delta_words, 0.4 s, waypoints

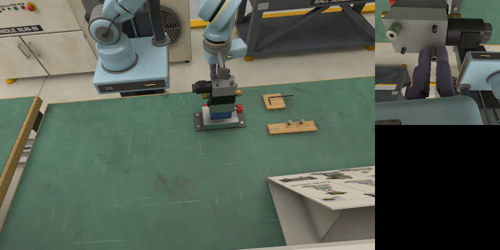R 54 439 467, -1 100 -1, -95 -1 -31, 9. Base. Camera 654, -5 83 56, 100 5 0

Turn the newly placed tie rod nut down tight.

R right 10 down 3 away 7 tipaway 1 cw 7 tipright 1 close 9 B500500499
